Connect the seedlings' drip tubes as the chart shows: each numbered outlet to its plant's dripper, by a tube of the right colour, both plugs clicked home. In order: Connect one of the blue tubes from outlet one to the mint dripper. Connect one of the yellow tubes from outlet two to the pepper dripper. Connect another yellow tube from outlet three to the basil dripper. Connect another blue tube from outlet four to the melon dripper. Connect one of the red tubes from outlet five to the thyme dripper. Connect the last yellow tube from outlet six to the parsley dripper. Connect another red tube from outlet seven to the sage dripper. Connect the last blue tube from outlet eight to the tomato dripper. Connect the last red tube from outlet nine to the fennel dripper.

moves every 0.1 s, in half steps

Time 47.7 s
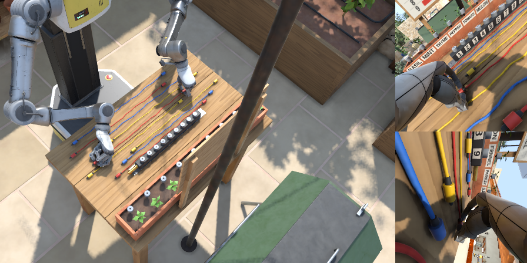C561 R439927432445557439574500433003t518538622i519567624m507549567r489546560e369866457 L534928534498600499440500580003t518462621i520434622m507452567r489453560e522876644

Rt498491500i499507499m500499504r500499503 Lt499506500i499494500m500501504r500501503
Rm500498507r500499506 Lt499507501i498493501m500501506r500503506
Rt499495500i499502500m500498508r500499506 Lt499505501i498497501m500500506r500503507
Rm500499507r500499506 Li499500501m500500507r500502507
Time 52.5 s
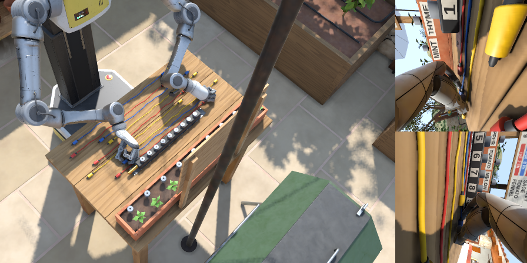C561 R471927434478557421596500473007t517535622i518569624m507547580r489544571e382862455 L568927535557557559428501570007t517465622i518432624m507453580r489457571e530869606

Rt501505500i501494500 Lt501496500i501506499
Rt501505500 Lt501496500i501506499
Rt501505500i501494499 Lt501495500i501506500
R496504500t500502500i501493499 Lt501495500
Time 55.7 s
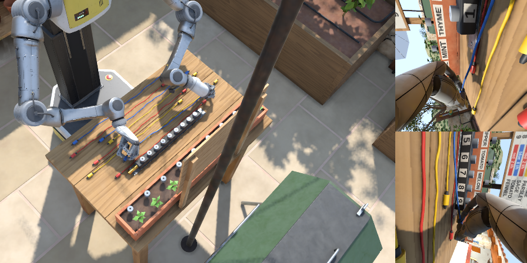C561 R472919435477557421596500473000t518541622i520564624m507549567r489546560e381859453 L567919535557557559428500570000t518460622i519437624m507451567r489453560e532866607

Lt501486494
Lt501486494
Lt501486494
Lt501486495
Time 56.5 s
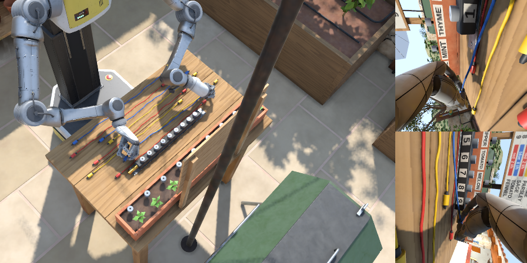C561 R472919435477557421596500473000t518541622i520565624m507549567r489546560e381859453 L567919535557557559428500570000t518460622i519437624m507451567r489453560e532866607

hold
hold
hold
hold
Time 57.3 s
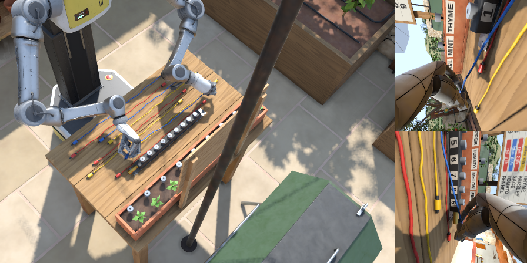C561 R473914437478565427594495467000t518541622i520565624m507549567r489546560e381858452 L568914536552566555425504566000t518460622i519437624m507451567r489453560e534864610

R514448517521516477500e500494496 L511448516471486511500
R516444518523516477500 L512446516470486513500t502485494i503515492
R516444518523516477500 L512444516470486513500t502482492i503518490
R514446517524516476500 L512444516469486510500t503479491i503520488
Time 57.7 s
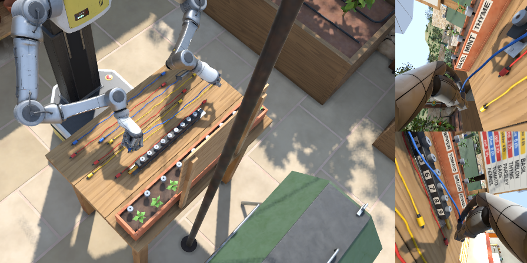C561 R477903441483580442588486454000t518541622i520565624m507549567r489546560e381857451 L570903539540581542418511556000t518460622i522437624m507451567r489453560e537862619

R514446517522516475500t504513494m500499500 L512446516469486510500t503477489i502523486
R512444516521516477500t504513494e505496498 L512444516468486512500t503478490i503522487e507486534
R512446516523514477500t504513494e505494498 L512446518470486513500t502483493i503517491m500500499r500500499e507486534
R514446517524514476500t504513494e506500501 L512446516471486511500t502486495i503513494e504490530
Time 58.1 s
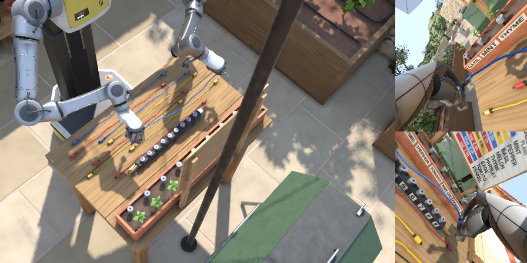C561 R481892445493591460579480442000t518541622i520565624m507548567r489546560e380857451 L573892541528593525412515544000t518460622i519437624m507451567r489453559e538859628

R517448516521516477500t504513494e512504503 L516448514469486510500t502486495
R522452514521516477500t504513494e517506505 L522450510468486512500t502486494m500500501r500500501
R533460510524516476500t504513494e524508506 L535454500470486513500
R541468505524516476500t504513494 L548458491471488511500
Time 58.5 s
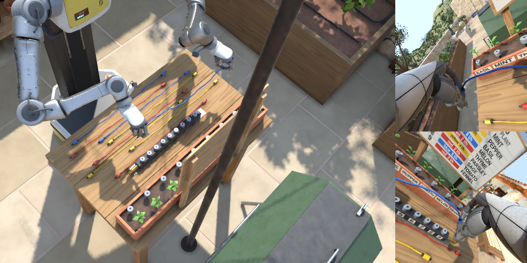C561 R487883448506597477567478429000t518541622i520565624m507548567r489546560e383858452 L579882541518598505406515531000t518460622i521437624m507451567r489453560e539858633

R549472502521516477500t504513494 L558458482469486510500
R554474502521516477500t505514494i501488495 L563460477468486512500t502485494i501515492
R556474503522516475500t505517492i502485493 L563462477468486512500t503482493i502518490
R554476502522514475500t505520490i502483491 L563462477467486510500t503480491i502521488
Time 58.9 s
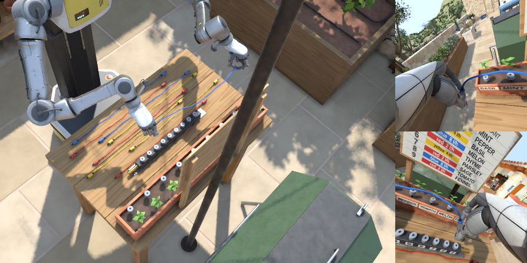C561 R501877449522597492554481418000t518541622i519565624m507548567r489546560e392861455 L592874536508598483402511518000t518460623i519437624m507451568r489453560e540856631

R553478504522514475500t505522489i503480490 L563462477467486510500t503477489i505522487e507492479
R553478504522516475500t506525487i505479489 L561464477469488510500t504474487i506525484
R553482508521516477500t506527485i505477487 L555468474470488509500t504472485i505527482
R554490517519514478500e541514525 L544476469473488508500t504472485i506527482
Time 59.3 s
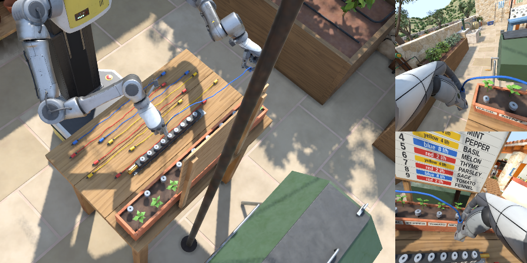C561 R514874451538592505541488410000t518541622i519564623m507548567r489546560e401865460 L606866529503592462400506506000t518460622i519437624m507451568r489453560e541855626

R552506536514510482500 L521494461480490506500t504472485
R548524554510508487500 L499508453485492504500t504472485
R548538569507506490500t506526486i504479489 L478522446488494503500t504472485
R547546576506504492500t505520489i503484492m500501499r500501499e543530552 L469530442490496502500t504474487i505525484
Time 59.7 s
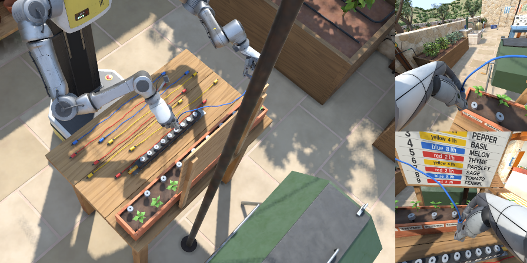C561 R526880464547588510535492407000t518541622i519564623m507548567r489547560e410871469 L605869518501588452400502501000t518460622i519437624m507451568r489453560e539858617

R548548580505504493500t505515493i502489496e541526551 L465532441493496501500t503479490i504520488m500500499r500500499
R548548580505504493500t505514493e541526555 L465532441493496501500t503484494i503515492m500499498
R548548580505504493500t505513494i502491497e541524560 L465534441493496501500t502486495i502513494m500500499
R547548578505502493500t505513493i501490496m500499501r500499501e539520559 L467532442493498501500
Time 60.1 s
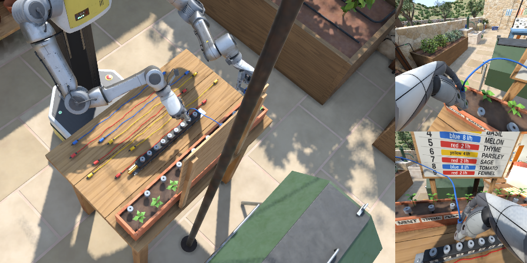C561 R537891482550585512532495406000t518541622i519565624m507549566r489547559e419876481 L598877505501585447400500498000t518460623i519437624m507451566r489453559e535863608

R545548577505502493500t505515493i501489495e538518558 L467532442493498501500m500500501r500500501
R542548573505504493500t505515493e536514557 L468532444493496501500
R532546556t505517492i502486494 L475534458493496501500
R521546538502502496500t505520490i503483492 L482538472
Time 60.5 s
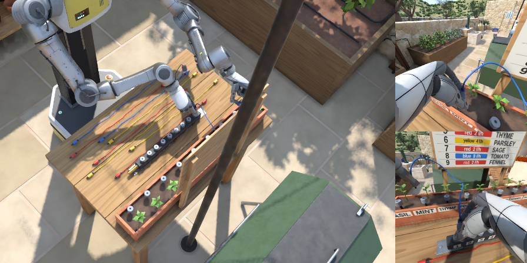C561 R546901496553584514530496405000t518541622i518565624m507548567r489546560e426880493 L593885494501582443400498496000t518460623i519437624m507451567r489453560e530867600

R509544519t506522488i504481490 L489542486497500501500
R501540507t506525486i505478488 L493538495
R497532501t506524487i504479489 L496528500
R496518498t505519490i503485493m500501499r500501499 L497518501
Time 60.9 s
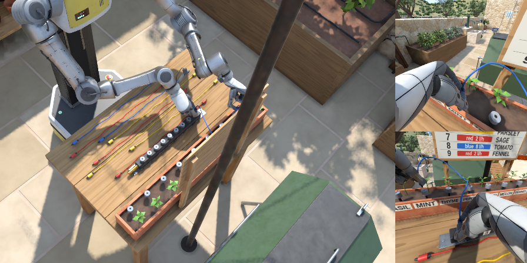C561 R547910497554583514530496405000t518541622i519564623m507548567r489546560e426882497 L592893493500582443400498496000t518460623i519437624m507451567r489453560e527870599

R496506498t505514494i502490497 L497508501
Rt505513494i501491497
Rt505513494i501490496m500500501
Rt505513494r500499501
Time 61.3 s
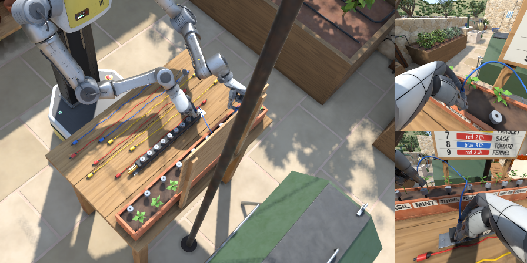C561 R547910497554583514530496405000t518541622i519565624m507549567r489547559e425882498 L592894493500582443400498496000t518460623i519437624m507451567r489453560e526871599

Rt505513494
Rt505513494
Rt505513494 L496496500
R497498501t505513494 L494496499
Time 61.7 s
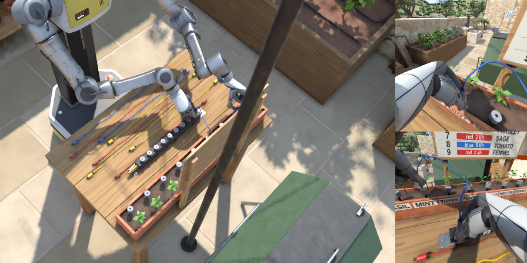C561 R547910497554583514530496405000t518541622i519565624m507549567r489546560e426882498 L592893493500582443400498496000t518460623i519437624m507451567r489453560e526871599

Rt505513494
Rt505513494
Rt505513494 L498496499
Rt505513494
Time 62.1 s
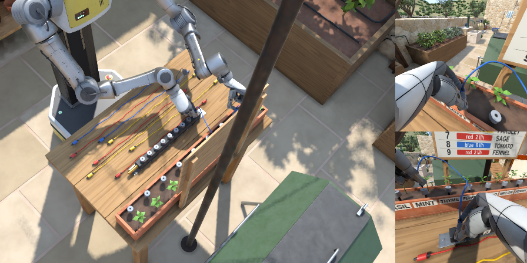C561 R547910497554583514530496405000t518541622i519565624m507549567r489546560e426882498 L592893493500582443400498496000t518460623i519437624m507451567r489453560e526871599

Rt505513494 L498500499
R498498499t505513494 L497506497
R498502499t505513494 L497508497
R498504499t505513494 L498508499e502498496
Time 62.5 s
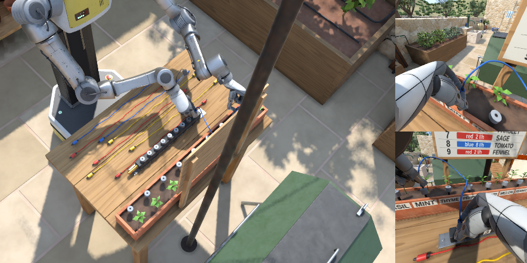C561 R547911497554583514530496405000t518541622i519565624m507549567r489546560e426882498 L592895492500582443400498496000t518460623i519437624m507451567r489453560e526871598

R498506499t505513494 L497506501e503498499
R497506501t505513494 L497506501e499498497
R497506501t505514493i502488495 L496506500
R498506499502500501500t505517492i502486494 Lt502485494i503515492
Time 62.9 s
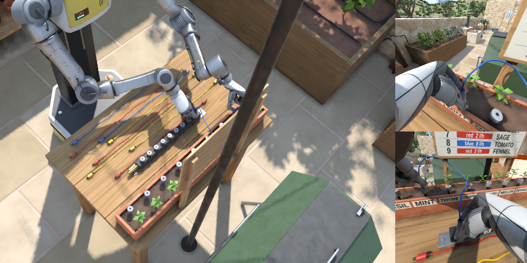C561 R547912497554583514530496405000t518541621i518565624m507549567r489546560e425882498 L592896492501582443400498496000t518460623i519437624m507451567r489453560e526871598

Rt505520490i503483492 Lt502482492i503518490m500501501
Rt506522488i504480490 Lt502479490i504520488
R498502499500500500500t506524487i505478488 L498500499t503477489i502523486
Rt506527485i505476487 Lt504474488i499524484
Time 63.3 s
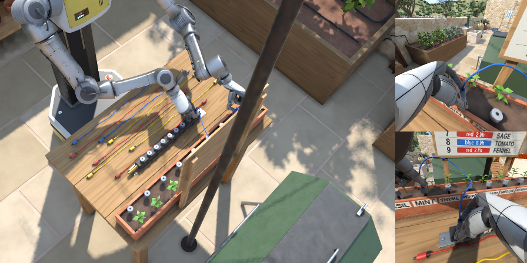C561 R547912497554583514530497405000t518541621i519564623m507549567r489546560e426883498 L592896492501582443400498496000t518460622i520437624m507452568r489453560e526871598

Lt504472486i503527482
Lt504472485
Lt504471485
Lt504471485
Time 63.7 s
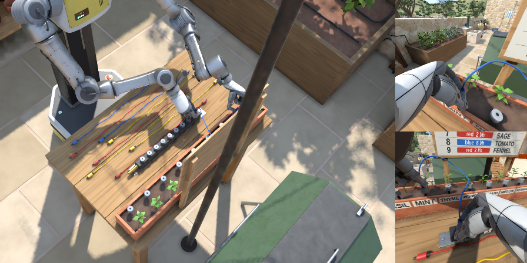C561 R547912497554583514530497405000t518541621i519564623m507549567r489546560e426883498 L592896492501582443400498496000t518460622i520437624m507452568r489453560e526871598

Lt504471485
R496504498502500501500 L497502501498500499500t504472485
R498506499504500500500 L497506501t504472485
R498510499e502498495 L496508498t504471485
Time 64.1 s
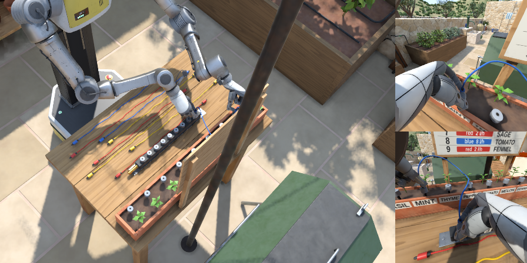C561 R547912497554582516530499405000t518541621i519565623m507549567r489546560e425883498 L592897492501581442400498496000t518460622i520437624m507452568r489453560e526872599

R498512499 L496510498t504472485
R500514500 L497512497t504472485
R500514500 L497514497t504472485
R500516500 L497514497t504472486
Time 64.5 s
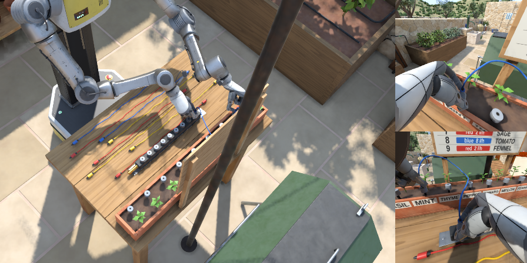C561 R547913497555582516530498405000t518541621i519565623m507549567r489546560e426882497 L592897492501581442400499496000t518460622i520437624m507452568r489453560e525872598

R501518498 L497516497t504472486
L498516499501500503500t504472486
Lt504472486
Lt504472486
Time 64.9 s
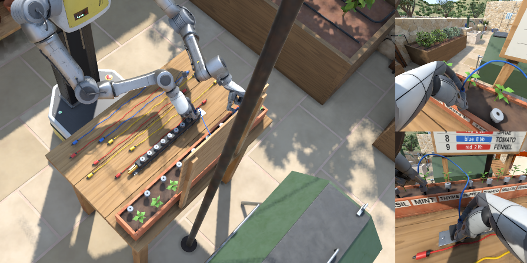C561 R547914497555582516530498405000t518541621i519565623m507549567r489546560e426883498 L592898492501581442400498496000t518460622i520437624m507452568r489453560e525872598

Lt505472486
Lt505472486
Lt505472486
Lt505472486
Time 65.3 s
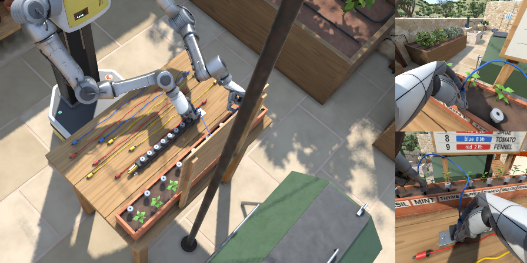C561 R547914497554582516530499405000t518541621i519565623m507549567r489546560e426883498 L592898492501581442400498496000t518460622i520437624m507452568r489453560e525872598

L496516498500494500500
L495516498500488500500
L495516496501486503500
L495514496501488503500
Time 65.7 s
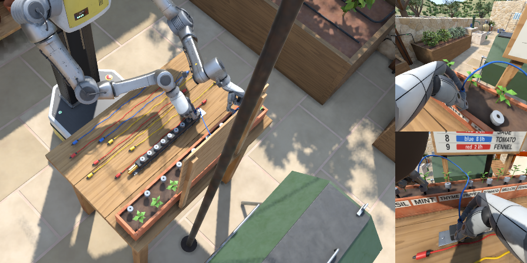C561 R547914497554582516530499405000t518541621i519565623m507549567r489546560e425883498 L592898492505581442401498488000t518460622i520437624m507452568r489453560e524873596

L496514498500492500500
hold
L496514498502498501500
hold
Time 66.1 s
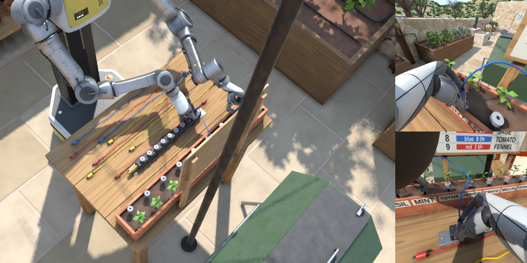C561 R547914497554582516530499405000t518541621i519565623m507549567r489546560e426883498 L592899492507581442401498486000t518460622i520437624m507452568r489453560e523874595

hold
R498502499 L496504498
R498496499 L496496498
R498492499 L496492500
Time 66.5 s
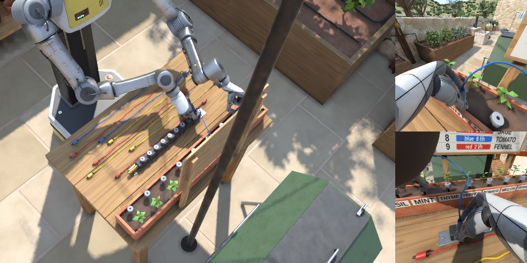C561 R547914497554583516530499405000t518541621i519564623m507549567r489546560e425883498 L592898492506581442401498485000t518460622i520438624m507452568r489453560e523874595

L496490500
R497498501 L496496500t505474487i505525484
R497504501 L496502498t505473486i505525483
L496504500t505471485i505526482
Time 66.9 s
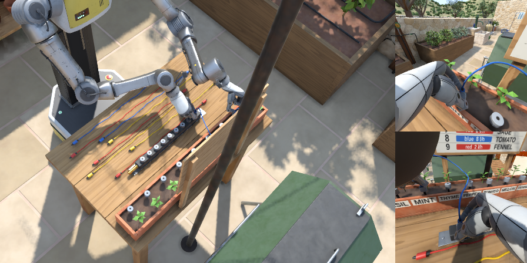C561 R547914497554582516530499405000t518541622i519564623m507549567r489546560e425883498 L592898492507581442401498485000t518460622i519437624m507452568r489453560e523874595

Rt506525486i504479489 L496504500t505471485
Rt506527484i505477487 Lt505472485
hold
R498504499t505521489i503482491 Lt504478490i504521487
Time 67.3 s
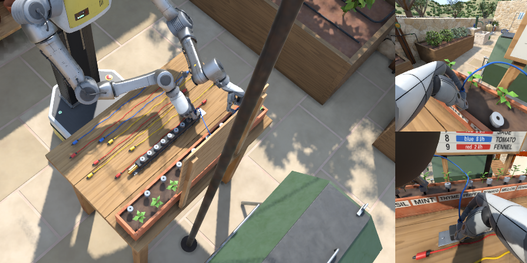C561 R547914497554582516530499405000t518541621i519564623m507549567r489546560e425883498 L592898492507581442401498485000t518460622i519437624m507452568r489453560e523874595

Rt501508497i501493497 Lt501492498i501508497
Rt500499500i501500500 Lt500501500i500500501
Ri501501500 Li500499500
Rt500499500i500501500 Lt500501500
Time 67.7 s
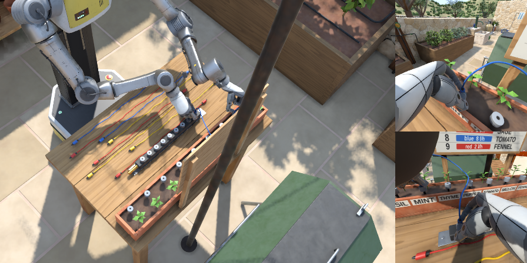C561 R547914497554583516530499405002t518539622i519566624m507549567r489546560e425883498 L592899492507581442401498485002t518462622i519435624m507452568r489453560e523874595

Rt500499500i500501500 Lt500501500i500500499
Rt499497500i499503500 Lt500503500i500498500
Rt499492500i499507500m500499504r500499503 Lt499507500i499494500m500501504r500502503
R497498501t499491500m500499506r500499506 Lt499508500i499491500m500501507r500503507
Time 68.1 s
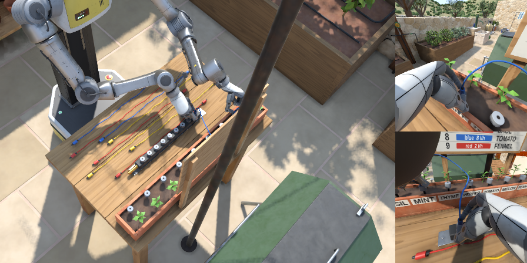C561 R547915497554583516530499405009t517534622i518571624m507548570r489546562e425883498 L592899492507581442401498485009t517467622i518431624m507453570r489454562e522874595

Ri499503500m500500506r500499506 Li499494500m500502508r500503507
Rm500500506r500499506 Lt500502500i500498500m500500507r500501506
Rt500499501i500499500m500499506r500499505 Li500501500m500500505r500500504
Rm500499505r500499504 Lr500500503
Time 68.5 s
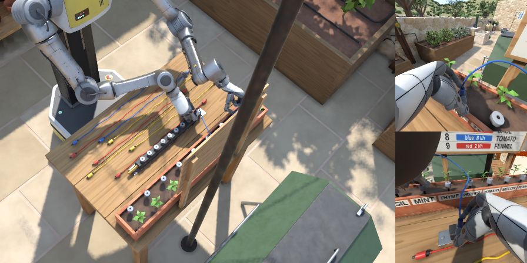C561 R547915497554583516530499405014t516529622i518572624m507548578r489544570e425883498 L592899492507581442401498485014t516470622i518428624m507453579r489456570e522874595

hold
hold
Rm500500501 Lm500500501r500500501
R497496501 L497496501
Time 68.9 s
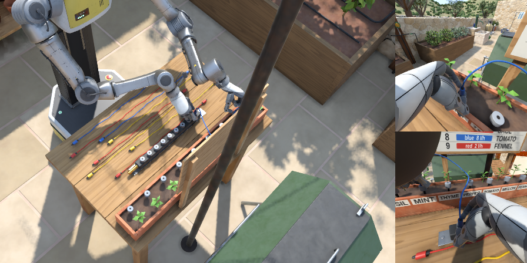C561 R547915497554583516530499405014t516529622i518572624m507547580r489544571e425883498 L592899492507581442401498485013t516470622i518428624m507453580r489456571e522874595

hold
hold
L498496499
R496496498
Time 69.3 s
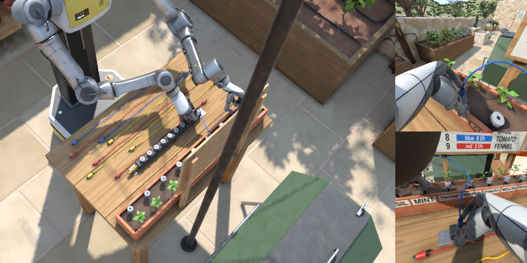C561 R547914497554583516530499405014t516529622i518572624m507547580r489544571e425883498 L592899492507581442401498485013t516470622i518428624m507453580r489456571e522874595

L496496500
hold
R496494500 L497494503
R492490499 L498488505
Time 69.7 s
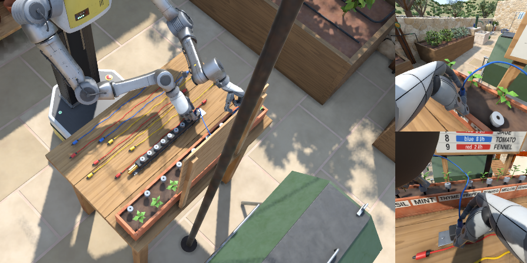C561 R547913497554583516530499405014t516529622i518572624m507547580r489544571e425883498 L592898492507581442401498485013t516470622i518428624m507453580r489456571e523874596

R482476496 L495474515e511492514
R471460492 L494458528
R459438488e480496471 L492438542
R447422487e477492459 L491424555
